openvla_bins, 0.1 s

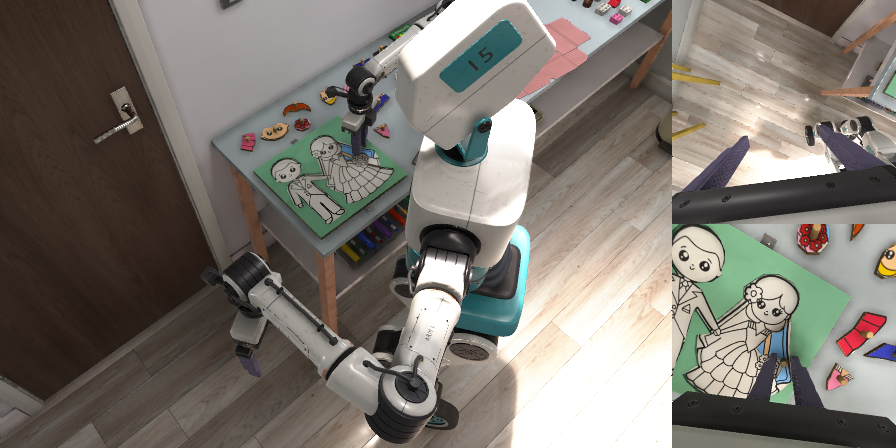R 69 -229 1668, 2 55 84, 49 -74 47, 27. L -134 223 1096, 2 54 84, 28 -81 52, 128. Base. Camera 1304, -2 -54 -84

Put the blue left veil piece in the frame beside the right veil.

128 127 126 128 128 128 54 128 128 128 128 128 128 255 128 128 128
